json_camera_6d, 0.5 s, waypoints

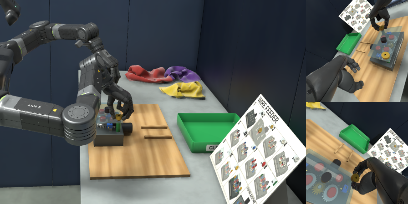R -124 52 1541, -9 92 38, 99 3 16, 20, tips 14 27 124, 24 62 126, 6 62 125, -10 43 56, -22 42 51. L -197 -85 1771, -8 92 38, -92 -21 33, 33, tips 15 -23 125, 24 -71 126, 6 -71 125, -10 -40 66, -22 -39 59. Base. Camera 762, 8 -92 -38
{"right": {"position": [-0.124, 0.052, 1.541], "rotation": [-0.136, -0.391, 0.910, 0.987, 0.027, 0.160], "gripper": 0.020, "thumb": [0.014, 0.027, 0.124], "index": [0.024, 0.062, 0.126], "middle": [0.006, 0.062, 0.125], "ring": [-0.010, 0.043, 0.056], "little": [-0.022, 0.042, 0.051]}, "left": {"position": [-0.197, -0.085, 1.771], "rotation": [-0.388, 0.321, -0.864, -0.918, -0.213, 0.333], "gripper": 0.033, "thumb": [0.015, -0.023, 0.125], "index": [0.024, -0.071, 0.126], "middle": [0.006, -0.071, 0.125], "ring": [-0.010, -0.040, 0.066], "little": [-0.022, -0.039, 0.059]}, "base": [0.000, 0.000, 0.000]}

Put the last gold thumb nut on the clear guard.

{"right": {"position": [-0.125, 0.051, 1.541], "rotation": [0.772, -0.182, 0.609, 0.631, 0.336, -0.700], "gripper": 0.005, "thumb": [0.017, 0.045, 0.119], "index": [0.023, 0.053, 0.123], "middle": [0.006, 0.054, 0.122], "ring": [-0.011, 0.042, 0.056], "little": [-0.022, 0.042, 0.051]}, "left": {"position": [-0.218, -0.048, 1.667], "rotation": [-0.530, 0.286, -0.799, -0.845, -0.262, 0.467], "gripper": 0.033, "thumb": [0.015, -0.023, 0.125], "index": [0.024, -0.070, 0.126], "middle": [0.006, -0.071, 0.126], "ring": [-0.010, -0.040, 0.066], "little": [-0.021, -0.039, 0.059]}, "base": [0.000, 0.000, 0.000]}
